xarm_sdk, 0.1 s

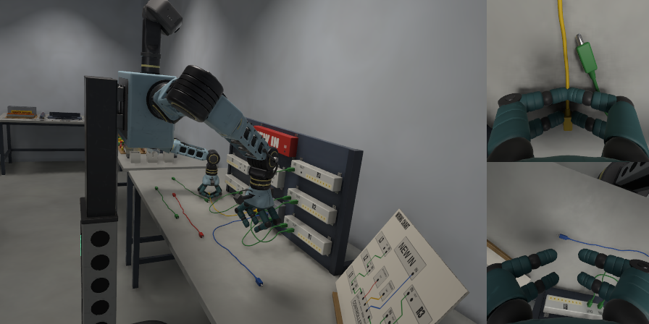R 288 -401 174, 2 1 -100, -30 95 0, 24, tips 19 -20 109, 19 20 109, -19 20 109, -19 -20 109. L 436 357 -6, 1 3 -100, -96 27 0, 0, tips 19 4 107, 19 -6 107, -19 -11 108, -19 11 108. Base. Camera -184 -1214 589, 44 87 -22, 90 -43 9
right.set_servo_cartesian([288.5, -400.9, 173.6, 179.8, 1.3, -162.7])
right.set_gripper_position(184)
right.move_thumb(18.6, -20.2, 108.8)
right.move_index(18.6, 20.1, 108.7)
right.move_middle(-18.6, 20.3, 109.2)
right.move_ring(-18.6, -20.0, 109.1)
left.set_servo_cartesian([436.4, 356.6, -6.5, 179.9, 1.7, -105.5])
left.set_gripper_position(0)
left.move_thumb(18.6, 4.0, 107.2)
left.move_index(18.6, -5.6, 107.1)
left.move_middle(-18.6, -11.1, 107.8)
left.move_ring(-18.6, 10.9, 107.7)
base.move(0.0, 0.0, 0.0)

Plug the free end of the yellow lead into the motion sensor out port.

right.set_servo_cartesian([288.3, -401.1, 173.5, 179.8, 1.3, -162.7])
right.set_gripper_position(185)
right.move_thumb(18.6, -20.7, 108.5)
right.move_index(18.6, 20.3, 108.7)
right.move_middle(-18.6, 20.7, 109.4)
right.move_ring(-18.6, -19.7, 109.0)
left.set_servo_cartesian([430.4, 346.4, 24.6, 179.9, 1.7, -105.5])
left.move_thumb(18.6, -9.2, 94.5)
left.move_index(18.6, 14.4, 86.1)
left.move_middle(-18.6, 9.9, 87.1)
left.move_ring(-18.6, -10.0, 87.1)
base.move(0.2, 0.0, 0.0)
